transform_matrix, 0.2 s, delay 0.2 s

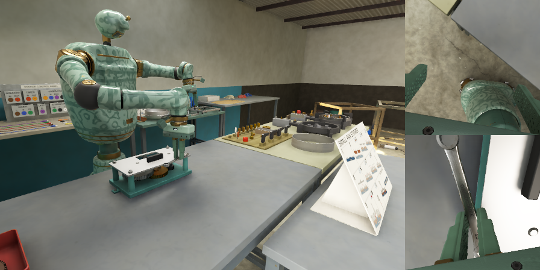R 536 -287 99, 1 -6 -100, -98 18 -2, 13. L 435 228 220, 20 -1 -98, -8 -100 0, 110. Base. Camera 821 -1039 399, -24 93 -26, 97 25 1
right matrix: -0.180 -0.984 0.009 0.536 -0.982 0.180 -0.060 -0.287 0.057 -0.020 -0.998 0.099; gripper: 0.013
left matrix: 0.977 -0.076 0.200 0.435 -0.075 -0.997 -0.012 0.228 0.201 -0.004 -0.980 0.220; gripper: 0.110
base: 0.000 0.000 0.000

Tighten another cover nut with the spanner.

right matrix: -0.120 -0.993 -0.006 0.538 -0.991 0.120 -0.052 -0.290 0.052 -0.001 -0.999 0.099; gripper: 0.000
left matrix: 0.976 -0.076 0.202 0.434 -0.075 -0.997 -0.012 0.229 0.202 -0.004 -0.979 0.220
